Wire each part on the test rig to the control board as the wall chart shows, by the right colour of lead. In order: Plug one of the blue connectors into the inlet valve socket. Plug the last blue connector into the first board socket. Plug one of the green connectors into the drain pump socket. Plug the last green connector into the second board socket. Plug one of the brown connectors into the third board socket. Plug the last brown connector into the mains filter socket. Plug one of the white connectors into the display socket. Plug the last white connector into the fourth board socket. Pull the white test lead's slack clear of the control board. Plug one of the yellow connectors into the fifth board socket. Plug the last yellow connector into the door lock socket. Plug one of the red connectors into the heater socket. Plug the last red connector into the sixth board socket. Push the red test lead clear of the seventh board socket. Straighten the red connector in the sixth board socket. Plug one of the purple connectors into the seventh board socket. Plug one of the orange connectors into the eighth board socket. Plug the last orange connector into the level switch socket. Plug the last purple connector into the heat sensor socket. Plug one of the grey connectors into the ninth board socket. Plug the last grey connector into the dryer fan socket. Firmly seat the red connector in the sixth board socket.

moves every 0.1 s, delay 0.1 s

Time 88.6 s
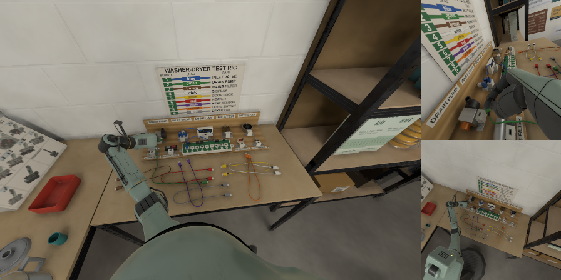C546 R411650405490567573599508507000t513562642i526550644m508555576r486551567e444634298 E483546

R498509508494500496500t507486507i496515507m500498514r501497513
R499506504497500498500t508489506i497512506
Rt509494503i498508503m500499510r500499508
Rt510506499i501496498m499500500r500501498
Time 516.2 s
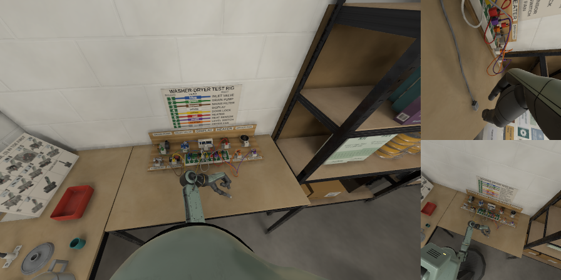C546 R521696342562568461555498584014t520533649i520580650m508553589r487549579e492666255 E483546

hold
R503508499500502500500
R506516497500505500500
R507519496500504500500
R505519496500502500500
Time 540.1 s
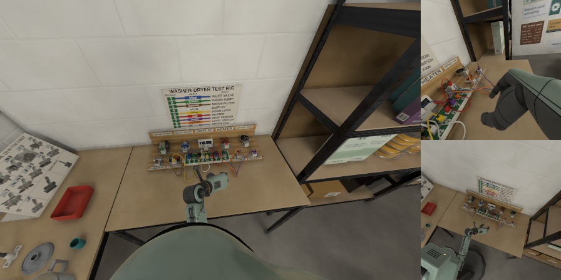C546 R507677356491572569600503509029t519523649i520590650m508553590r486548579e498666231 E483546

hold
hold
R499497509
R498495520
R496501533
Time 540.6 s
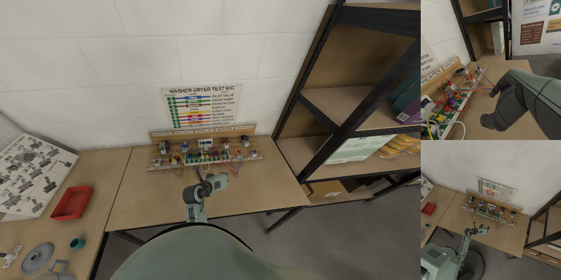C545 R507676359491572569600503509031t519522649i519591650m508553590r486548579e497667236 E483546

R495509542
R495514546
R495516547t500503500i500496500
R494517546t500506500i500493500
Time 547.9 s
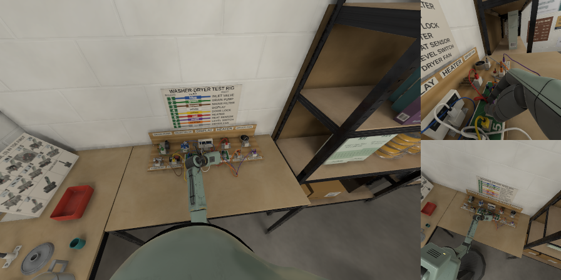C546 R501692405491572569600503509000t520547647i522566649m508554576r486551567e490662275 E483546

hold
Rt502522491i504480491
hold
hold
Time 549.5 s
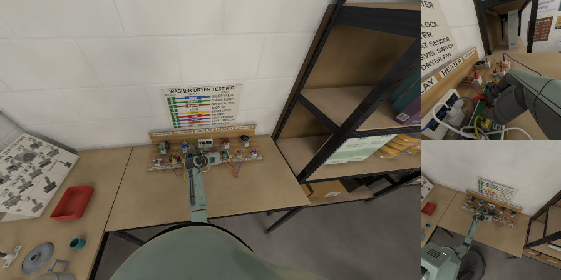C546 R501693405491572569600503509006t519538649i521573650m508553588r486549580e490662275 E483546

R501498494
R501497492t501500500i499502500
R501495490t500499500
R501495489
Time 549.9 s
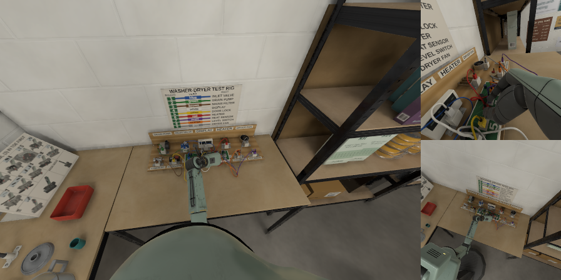C546 R502692402491572569600503509007t519538649i521575650m508553590r486549580e490663272 E483546

R501497493i500499500
R500499498
hold
hold
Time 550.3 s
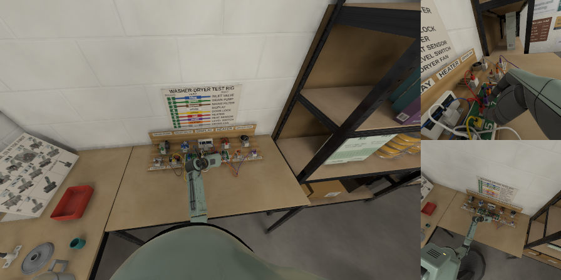C546 R502690399491572569600503509007t519537649i521574650m508553590r486549580e491664270 E483546

Ri500501500
R500498498
R501492490
R502484480
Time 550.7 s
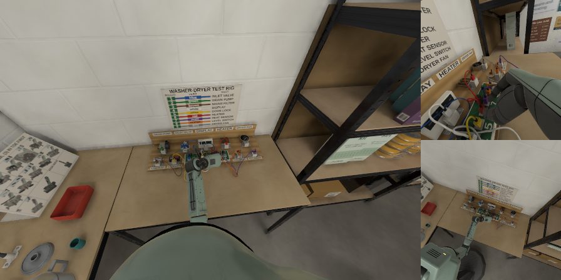C546 R502689398491572569600503509007t519537649i521575650m508553590r486549580e491664268 E483546

R504479466
R506477455
R507481448
R507487446t500499500i500501500
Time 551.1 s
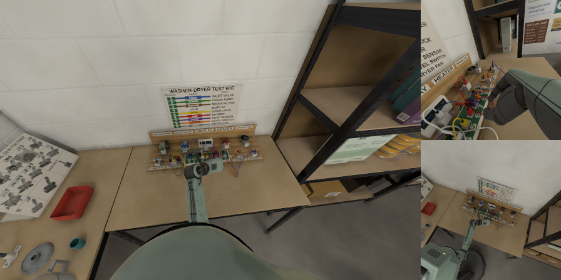C546 R504680379491572569600504509008t519537649i521575650m508553590r486549580e493667253 E483546

R506492448t500495500i499505500
R506495453t500492500i499508500
R505498465t501490500i499510500
R503499477t500489500i499511500
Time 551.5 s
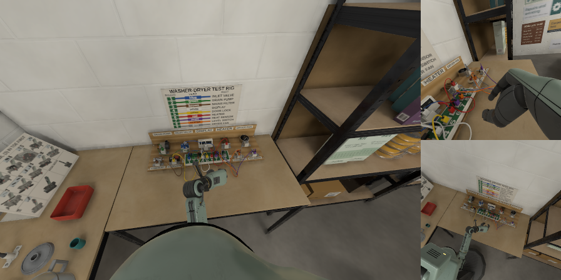C546 R507677359491572569600503509019t519530649i520583650m508553590r486549580e497667235 E483546

R501500489t500492500
hold
R500501500
hold
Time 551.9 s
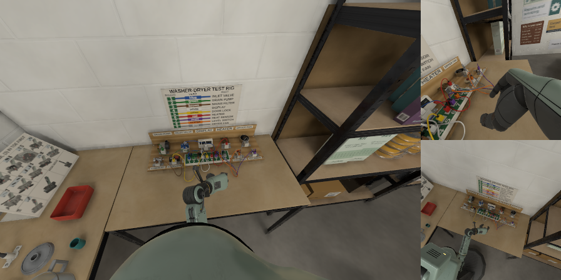C546 R507677356491572569600503509031t519522649i519590650m508553590r486549580e498666231 E483546

hold
hold
hold
hold
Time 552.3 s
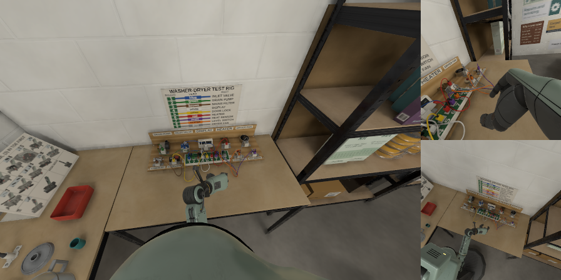C546 R507677356491572569600503509031t519522649i519590650m508553590r486549580e498666231 E483546

hold
hold
hold
hold
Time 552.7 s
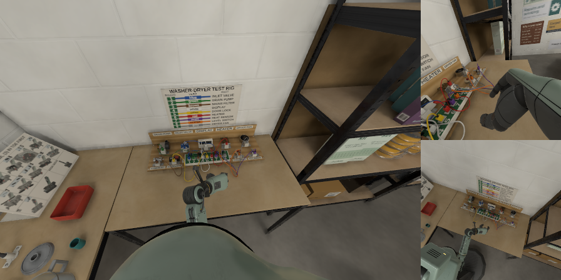C546 R507677356491572569600503509031t519522649i519590650m508553590r486549580e498666231 E483546

done
